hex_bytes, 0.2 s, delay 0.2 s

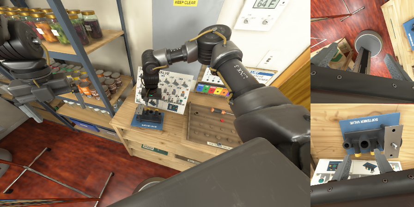R -21 494 434, 0 100 1, -100 0 5, 54. L -317 280 217, -7 99 -13, 82 13 56, 110. Head -20 48. Camera 1512, 0 74 67, 100 0 0

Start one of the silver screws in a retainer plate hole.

8735B08237FB806731D028007FF800800800800000800800
